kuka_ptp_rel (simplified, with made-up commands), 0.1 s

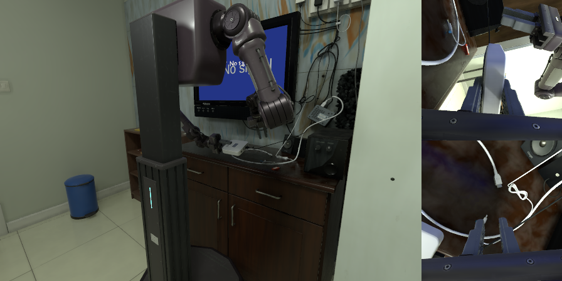R joints -4 27 -27 117 -26 -76 26, 442 -138 926, 45 -2 -89, 53 -80 28, 21. L joints 31 37 -94 69 6 58 -74, 350 10 868, 0 -100 1, -31 1 95, 27. Torso joints 861. Base. Camera -548 -613 1145, 74 63 -22, 64 -77 -2

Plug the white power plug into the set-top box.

R: PTP_REL {A1 -0.43, A2 -6.51, A3 4.79, A4 -2.80, A5 0.16, A6 -3.42, A7 -0.05}
R: GRIP(20.7)
L: GRIP(0.0)
